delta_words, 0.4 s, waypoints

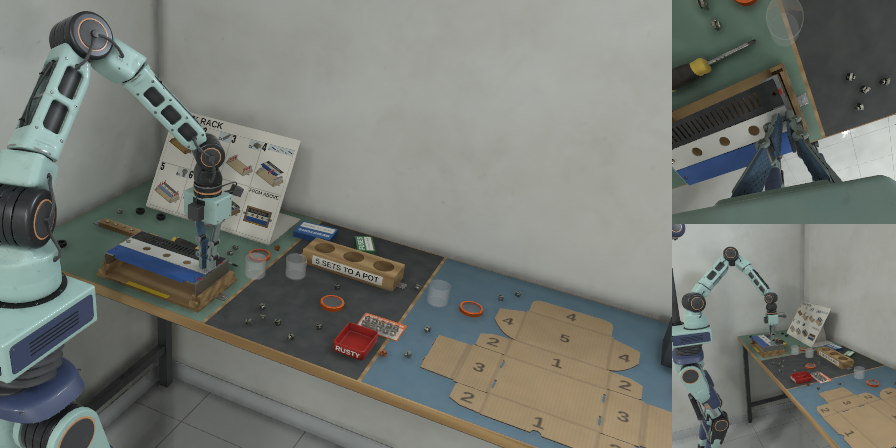R -228 875 1473, 0 100 0, 85 0 -53, 9. Base. Camera 962, 4 45 89, 100 -9 0

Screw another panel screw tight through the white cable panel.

R left 1 up 1 ccw 19 open 15 B500500500
